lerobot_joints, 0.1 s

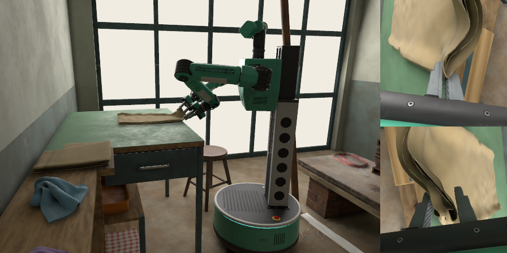R joints 67 64 -92 128 31 -29 -32, 540 -156 845, 59 60 -54, 53 22 82, 33. L joints 97 2 -125 124 -151 94 57, 489 -31 832, 84 -5 -54, -54 -20 -82, 5. Torso joints 553. Base. Camera 331 1747 1225, 7 -97 -25, -100 -8 1
{"right_j1.pos": 67.5, "right_j2.pos": 64.1, "right_j3.pos": -91.5, "right_j4.pos": 127.5, "right_j5.pos": 31.4, "right_j6.pos": -28.7, "right_j7.pos": -31.9, "right_grip.pos": 30, "left_j1.pos": 96.9, "left_j2.pos": 2.0, "left_j3.pos": -125.0, "left_j4.pos": 124.0, "left_j5.pos": -151.4, "left_j6.pos": 94.3, "left_j7.pos": 57.0, "left_grip.pos": 5, "t1.pos": 552.6, "forward.pos": 0.0, "left.pos": 0.0, "turn_left.pos": 0.0}

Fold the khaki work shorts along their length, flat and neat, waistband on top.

{"right_j1.pos": 67.8, "right_j2.pos": 64.8, "right_j3.pos": -91.7, "right_j4.pos": 128.3, "right_j5.pos": 31.8, "right_j6.pos": -28.6, "right_j7.pos": -32.3, "right_grip.pos": 30, "left_j1.pos": 96.9, "left_j2.pos": 2.0, "left_j3.pos": -124.9, "left_j4.pos": 124.0, "left_j5.pos": -151.3, "left_j6.pos": 94.3, "left_j7.pos": 57.0, "left_grip.pos": 0, "t1.pos": 552.6, "forward.pos": -0.1, "left.pos": -0.1, "turn_left.pos": 0.0}
